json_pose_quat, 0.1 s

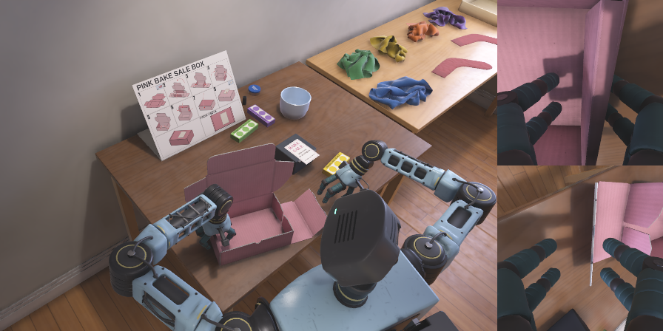R 446 -280 85, 2 54 -84, 4 84 54, 46, tips 19 -31 131, 19 31 131, -19 31 131, -19 -31 131. L 469 123 29, 6 0 -100, 4 100 0, 42, tips 18 29 131, 19 -29 131, -19 -29 131, -19 29 131. Base. Camera -149 364 1093, 60 -32 -73, -41 -91 7
{"right": {"position": [0.446, -0.280, 0.085], "rotation": [0.005, 0.021, 0.959, 0.281], "gripper": 0.046, "thumb": [0.019, -0.031, 0.131], "index": [0.019, 0.031, 0.131], "middle": [-0.019, 0.031, 0.131], "ring": [-0.019, -0.031, 0.131]}, "left": {"position": [0.469, 0.123, 0.029], "rotation": [0.032, 0.021, 0.999, -0.001], "gripper": 0.042, "thumb": [0.018, 0.029, 0.131], "index": [0.019, -0.029, 0.131], "middle": [-0.019, -0.029, 0.131], "ring": [-0.019, 0.029, 0.131]}, "base": [0.000, 0.000, 0.000]}

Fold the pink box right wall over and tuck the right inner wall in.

{"right": {"position": [0.446, -0.295, 0.043], "rotation": [0.007, 0.020, 0.951, 0.307], "gripper": 0.047, "thumb": [0.019, -0.032, 0.131], "index": [0.019, 0.032, 0.131], "ring": [-0.019, -0.030, 0.131]}, "left": {"position": [0.466, 0.117, 0.019], "rotation": [0.009, 0.021, 1.000, -0.003], "ring": [-0.019, 0.029, 0.130]}}
